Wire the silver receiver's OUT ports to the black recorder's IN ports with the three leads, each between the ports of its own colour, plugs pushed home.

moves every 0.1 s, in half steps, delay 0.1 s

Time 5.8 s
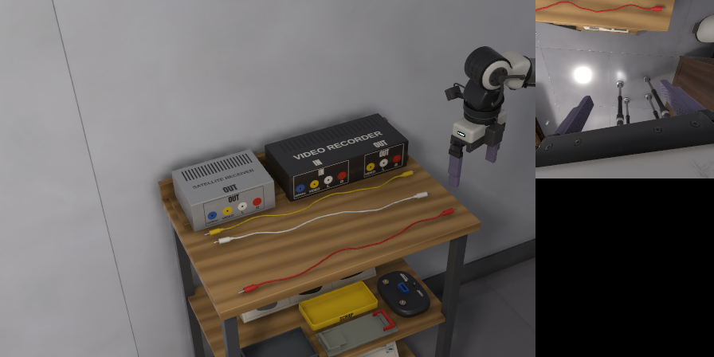C536 R590718542501600500576499565110e672687563

hold
B501502500
B505507500
B511514500
B517521500
B522528501
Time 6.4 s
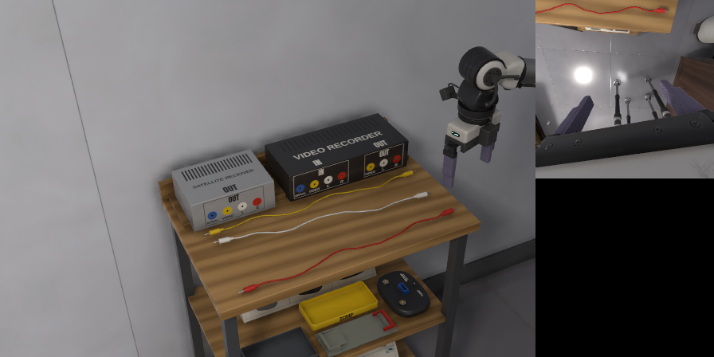C536 R585718542501600500576499565110e669687563

B526533501
B529537500
B531540500
B533542500
B533543501
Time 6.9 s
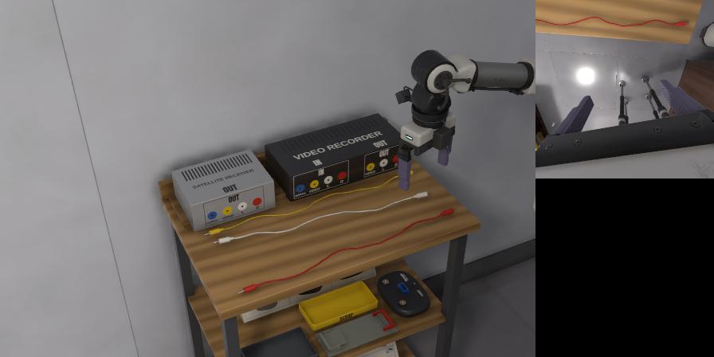C536 R562718540501600500576499565110e648687562

B533542501
B531540501
B529537500
B525533500
B521527500
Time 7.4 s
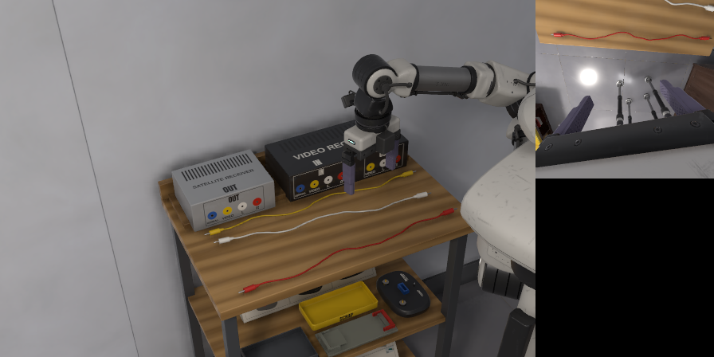C536 R536718539501600500576499565110e621687561

B516520500
B511513500
B505507500
hold
hold
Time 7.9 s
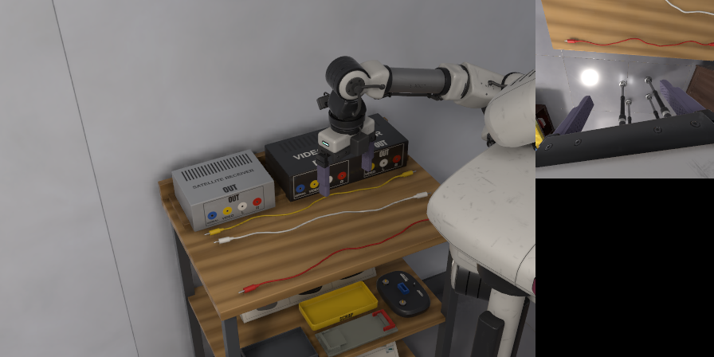C536 R525718539501600500576499565110e608687561

hold
hold
hold
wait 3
R497502495496502501500
R492504488492506500500
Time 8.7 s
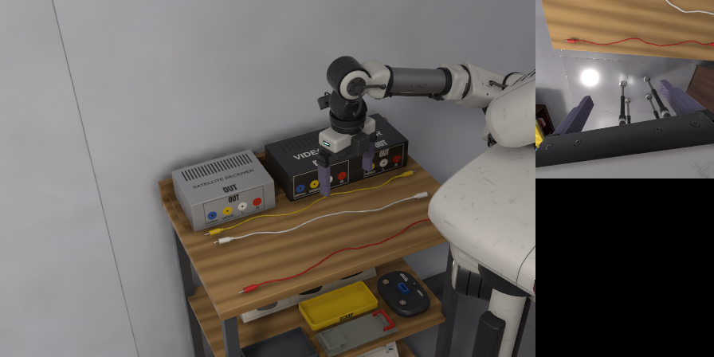C536 R526718538501600500576499565110e609687560

R486506479487510501500
R482506471483516502500e494496501
R477506464477520503500e494496499
R475506457471524502500e492498500
R468504452465528500500e489500504
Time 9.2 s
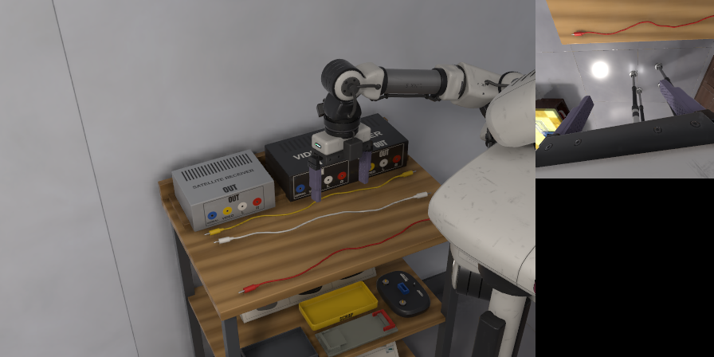C536 R522720532499599485583509554110e607687561

R463500447462534498500e487500505
R458496439456540494500e485500505
R453490436451546491500e485502505
R446482437447552488500e483500504
R440472439442556483500e483502504
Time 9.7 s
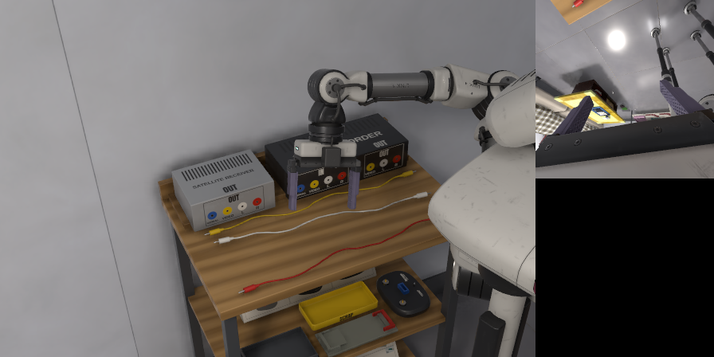C536 R511719517492587451597518517110e603687562

R430464446436562475500e480502506
R420456454431566468500e478502505
R411450468427570461500e478500505
R403446485422574456500e478502505
R392446507417576449500e478502505
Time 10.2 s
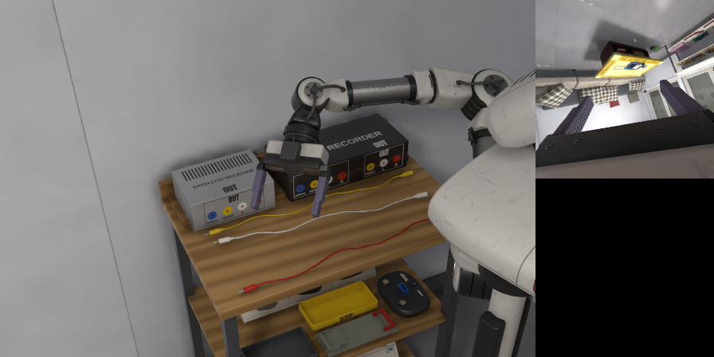C536 R491709505473553420589483459110e597687563

R383452527411578441500e476502505
R378462553406578436500e474502505
R374474578401580431500e475502503
R375490601395580427500e473502502
R380508615389578428500e471500502
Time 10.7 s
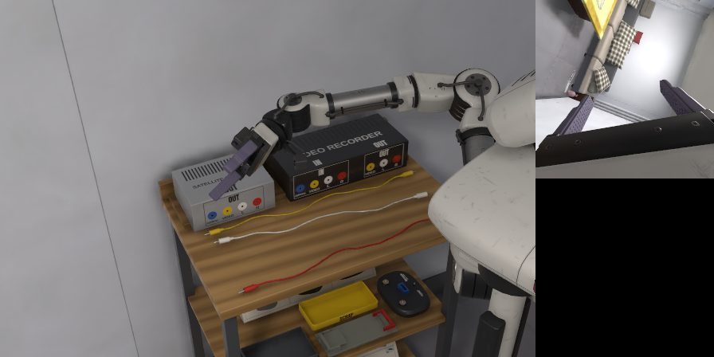C536 R461699517434514426523410462110e591686564

R390526619387576430500e467500503
R402542609388572434500e463500502
R417554588391568439500e459500499
R431560562398562442500
R444564533409556447500
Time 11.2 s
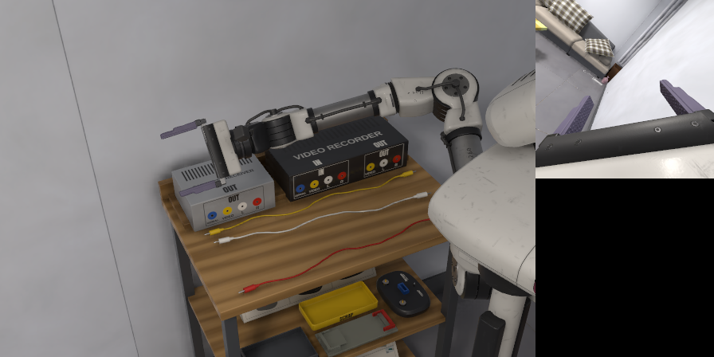C536 R436708543406511469472424558110e581686564

R459564511433550450500e456510503
R480562506463540453500e466514505
R507556516498528454500e482520508
R531552538526514457500e497528514
R547548558542502458500e509530516
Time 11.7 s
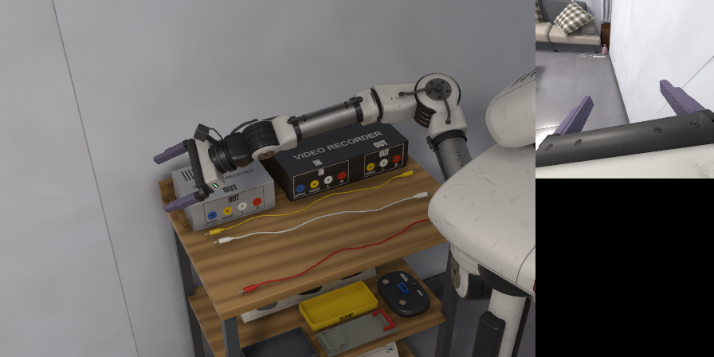C536 R430723547410543496477461589110e572689564

R559540568548494459500e517530516
R566536572548486459500e521532517
R570532571546482459500e521530515
R575530568542478458500e522528513
R581530561537476455500e518528512
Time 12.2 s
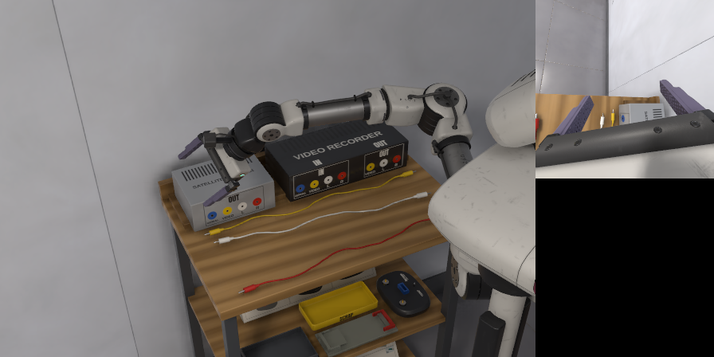C536 R446733564430570511451441565110e576697569

R584532556527474453500e514528511
R582534545515478452500e500528510
R572536528503488451500e484522507
R552540507488504452500e459514501
R522540484477526456500e434502493
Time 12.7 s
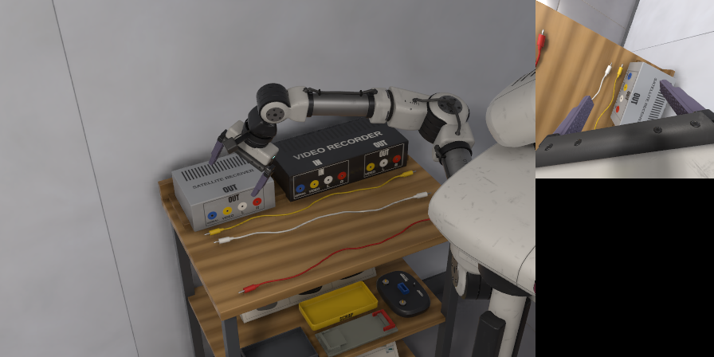C536 R466741575461591512420460545110e579704571

R496534470475542464500
R483522465479546473500
R481516467486544480500
R480512471489540483500
R479508473493536486500e453486481
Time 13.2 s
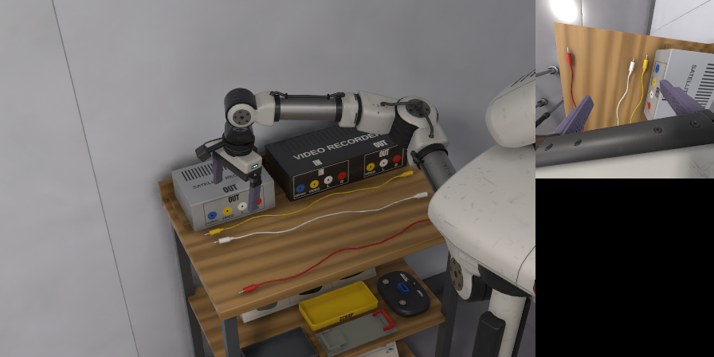C536 R465748568488599503435490575110e562704569

R483506476494532488500
R486504479498528491500
R487504483497524493500
R489502485499518494500
R490500488499514496500
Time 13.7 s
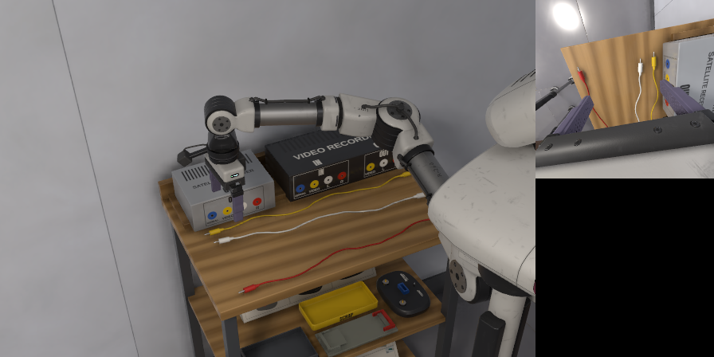C536 R461750562498600500456499590110e552702565

R494500490498510498500
R497500495498508498500
hold
hold
R500500500
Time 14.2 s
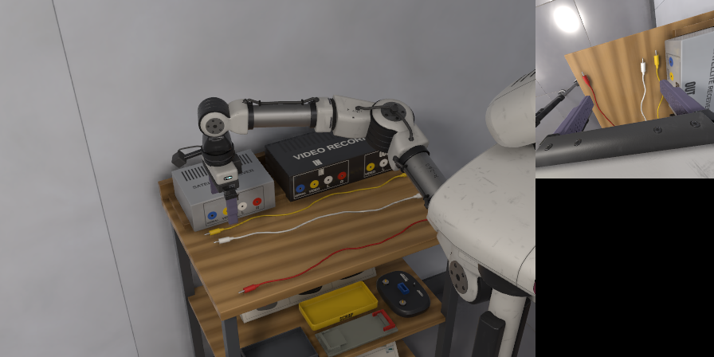C536 R460750561500600500462500593110e549702564

hold
R500502500500500500460
R496514507502500500460
R492534519504500501460e498508502
R482558535503498503500e491522504
R477576548505498503460e487534505
R473582556507500504460
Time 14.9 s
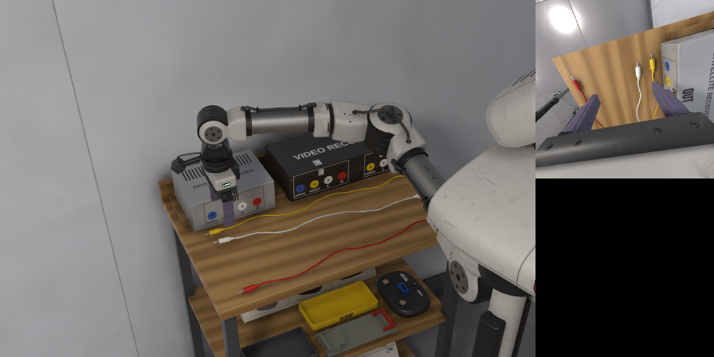C536 R457758566499600502462498592078e548704564

R472574559507500504460
R474556554505500503460
R480540545504500501460
R488520526502500500474
R495508511
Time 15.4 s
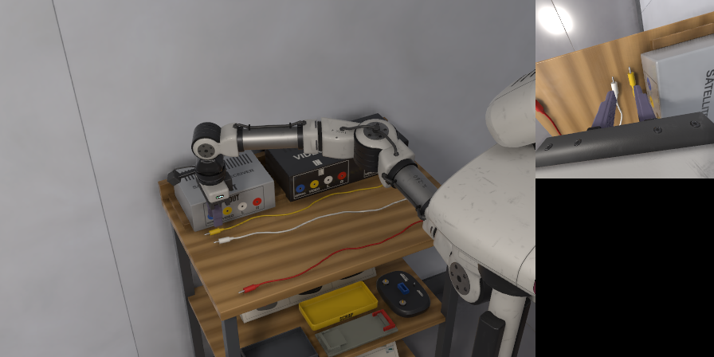C536 R451773578498600506462493592022e543714564

hold
hold
R496514507
R495532513
R495550515498498500500e492520498
R495554513e490526500
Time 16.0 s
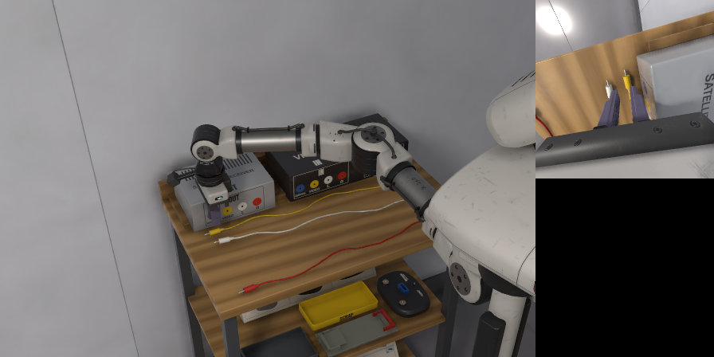C536 R450776580497600506462493592018e541717564

R496546509e490524500
R497534503
R500518500
R502508500
hold
